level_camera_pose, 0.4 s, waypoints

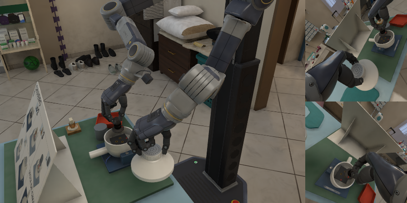R -141 500 718, 0 100 0, -89 0 -46, 7, tips 16 36 124, 21 58 125, 7 57 125, -10 43 56, -22 41 51. L -19 460 514, 0 100 0, 99 0 -11, 48, tips 14 -13 124, 23 -76 126, 6 -77 126, -10 -43 56, -22 -41 51. Base. Camera 666, -2 52 86, 100 3 0
R465625429500600500411500454007t500500500i500500500m500500500r500500500l500500500 L495615378500600500599500489048t500500500i500500500m500500500r500500500l500500500 B500500500

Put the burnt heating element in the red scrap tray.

R457625448500600500411500454000t503536482i499482492m498480489l501499501 L495615379500600500599500489033t502473495i499512498m501514496r500501500
